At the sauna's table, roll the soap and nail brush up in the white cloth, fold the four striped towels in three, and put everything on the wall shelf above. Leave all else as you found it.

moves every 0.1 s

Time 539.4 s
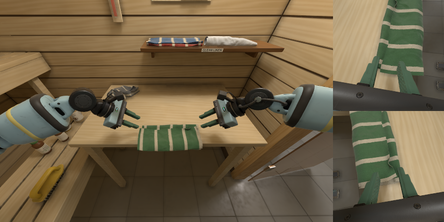C542 R535598333436573522500471596035e622542267 L464598333565573522500529404035e373565269 E500542

R500499494515499502500e511500485 L500499493516501499500
R500502493515499502500 L500502493515501498500
R500501493516499501503 L501500494516501498503
R500506492515499501500 L501506492515501499500
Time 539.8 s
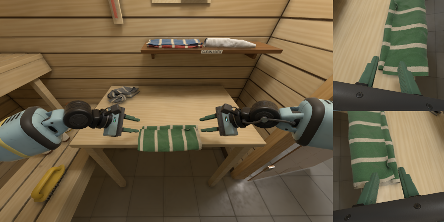C542 R534600330434566535499452588038e627545262 L465600330566566535499548412038e368568263 E500542

R499501494516499501500 L500502493516501499500
R500504493516499501500 L500503492516501499500
R500504492516499501504 L500503492516501498504
R500504491516499501500 L501504492515501498500
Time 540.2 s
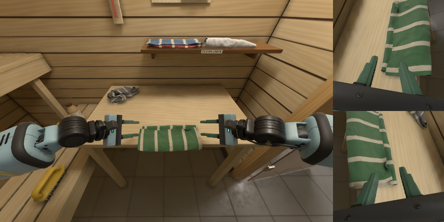C542 R534601326432553550499431572042e631549256 L465601326569553550499569428042e364571255 E500542

R500503491516499502500 L501504491515501499500
R500504491516499502500 L500504490516501499500
R501504491516499501504 L500504490516501498503
R501504492513500500500 L500504491512501499500
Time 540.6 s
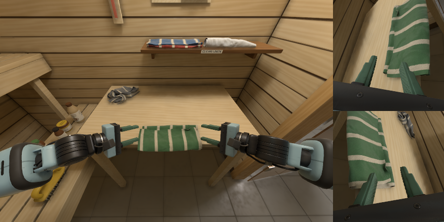C542 R534603322429539559500416555046e634561248 L465603322570539559500584445045e362576248 E500542

R501503493510500500500 L500503493509500500500
R499502493508500500500 L500502494508500500500
R500502493507500500500 L500502493507500500503
R500503492507500500500 L500502492507500500500
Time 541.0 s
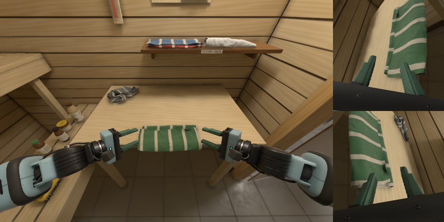C542 R534604319429532563500411545046e635570242 L465604319570532563500589455048e362581242 E500542

R500504491507500500503 L500503491507500500500e499511489
R501504490507500500500 L500503490507500500500e499512488
R502503490507500500500 L499503490507499500500e500512485
R501503488508500500500 L499503489508499499500
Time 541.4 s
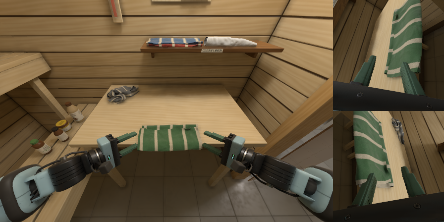C542 R534604314429525566500406535049e634580232 L465604314570525567500594465048e362585237 E500542

R501506486510501500500 L499505486510500500503
R502508484511501500500 L499507484511500500500
R504510483512501499503 L499508484513499500500
R504512485514501499500 L498511485514499500500
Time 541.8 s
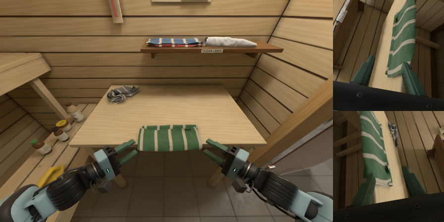C542 R535607308430513570500402518052e629593217 L464607308570512571500598482051e364594224 E500542

R504518489515501500500 L496516489515499500500
R505524494515502500500 L495523494515498500500
R505526498512503500500 L495527498512497500503
R504525500509502500500 L496525500509497500500
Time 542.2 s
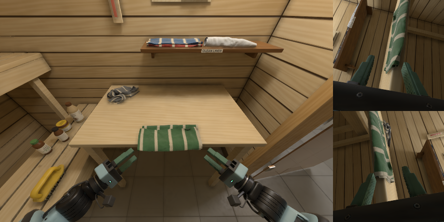C542 R537617306432498574500400498052e621604205 L462617305568498574500600502054e376609206 E500542

R502518500505501500500 L497518501505498500500
R501509500502501500500 L499509500
hold
L500500500500500500500
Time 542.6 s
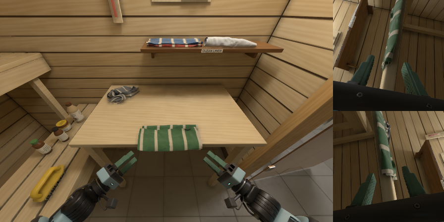C542 R537620305433496574500400494052e618606203 L462620305567496574500600505054e382614201 E500542

hold
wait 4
R500499501
hold
R500500501
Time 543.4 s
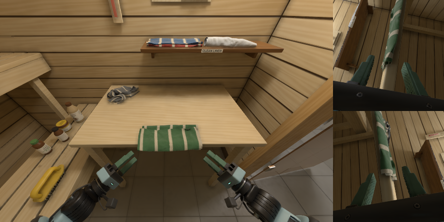C542 R537620306433496574500400495052e618606204 L462620305567496574500600505054e382613201 E500542

hold
hold
R497500505 L503500505500500500497
R493501510499501500497 L508500511500499500500
R489501515499502500500 L512501516499498500500
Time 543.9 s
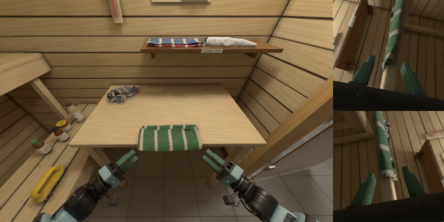C542 R536620307433496574500400495052e617608206 L463620307567496574500600505051e383615204 E500542

R487501517499502500500 L513500518498498500497
R488501516498502499500 L512500516498498500500
R491501513498502499489 L510501513498498500489
R494501508498502500500 L506500509
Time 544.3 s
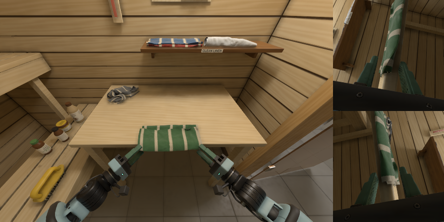C542 R531620315436498577499400497038e612613211 L468620314564498577500600503037e386617212 E500542

R496501504498502500475 L503500506499499500476
R498498502 L502499503499499500500
R499496501499500500476 L501498501499499500477
R500496501 L500498500499500500500
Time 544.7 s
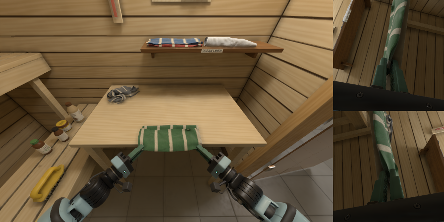C542 R529620316437500578500400499005e610614211 L469620316563499578500600501005e386618214 E500542

L500499500
R500500502 L500499501499500500500
hold
R501500501 L500500500
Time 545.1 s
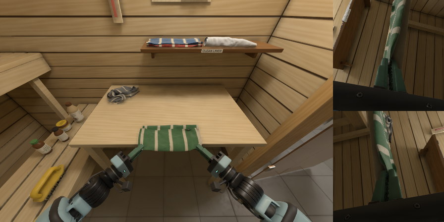C542 R529619316437500577500400499004e610614212 L469619316563500578500600500005e385617215 E500542

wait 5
L500500501
hold
hold
hold
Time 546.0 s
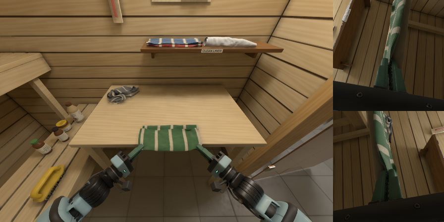C542 R530619316437500577500400499004e611614212 L469619316563499578500600500005e385617215 E500542

R500497500498500500500 L500496499499500501500
R500493500497500500500 L500492498497500501500
R500487500495501500500 L501487498496500500500
R500482500494501501500e501500500 L501482499494500500500
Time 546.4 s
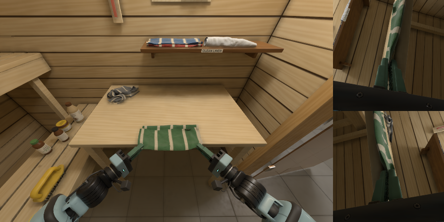C542 R530616316437503578500400504004e611613212 L470616316563503578500600497005e382614218 E500542

R501479502491500501500e500500504 L500479502490500500500
R500478505487500500500e498501511 L500478505487500500500
R499477510485500500500e496502521 L500477511485500500500
R500475515484500500500e497501532 L500475515484500500500
